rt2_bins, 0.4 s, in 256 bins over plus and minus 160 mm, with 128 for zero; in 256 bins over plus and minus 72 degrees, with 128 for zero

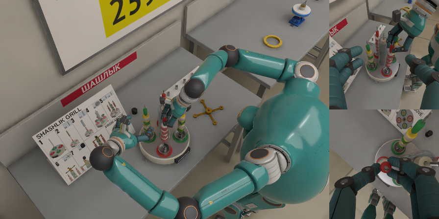R 446 201 321, 39 19 -90, 52 -85 4, 8, tips 0 -13 145, 12 14 146, -12 11 147. L 472 346 451, 9 -88 -47, -100 -10 0, 73, tips 0 45 146, 12 -44 147, -12 -44 147. Base. Camera 91 804 1334, 31 -51 -80, -86 -51 0

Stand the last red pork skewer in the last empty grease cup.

0 127 127 120 128 128 128 255 128 128 128 128 128 128 128 128 128 128 128 128 128 128 128 107 128 128 128 128 128 128 128 128 128 128 128 128
